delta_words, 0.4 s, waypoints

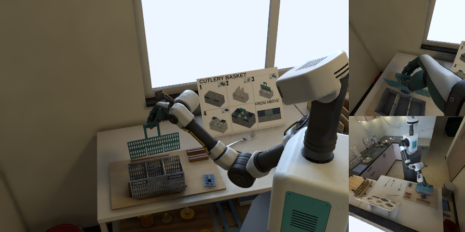R -150 835 1182, -60 79 -9, -18 -3 98, 9, tips 15 32 124, 24 56 126, 6 57 125, -10 41 57, -22 41 52. Base. Camera 1129, -4 56 83, 100 7 0

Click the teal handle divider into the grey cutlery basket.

R right 1 down 6 near 64 tipnear 1 cw 1 close 9t502519493i498490496m499492496r499502499l500501499 B500500500
